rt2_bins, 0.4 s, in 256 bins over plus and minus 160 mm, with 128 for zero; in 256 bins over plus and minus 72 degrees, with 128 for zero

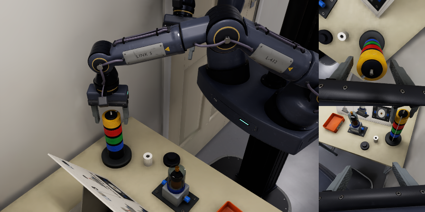R 275 -194 1098, 48 38 -79, 62 -78 0, 86. L 548 -156 979, -1 0 -100, 78 -62 0, 78. Base. Camera 822 477 1622, -44 -61 -66, -82 58 1

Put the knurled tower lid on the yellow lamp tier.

0 128 128 128 128 128 128 56 128 128 133 128 128 128 55 128 128 128
